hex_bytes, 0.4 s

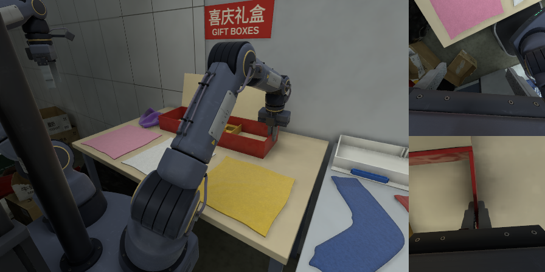R 267 379 753, 7 99 11, 83 0 -56, 5. L -529 129 729, 0 100 0, 42 0 -91, 110. Base. Camera 433, -1 44 90, 100 3 0

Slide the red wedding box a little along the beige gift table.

7DC9567FA7F77F981AFF4800800800800800800000800800800
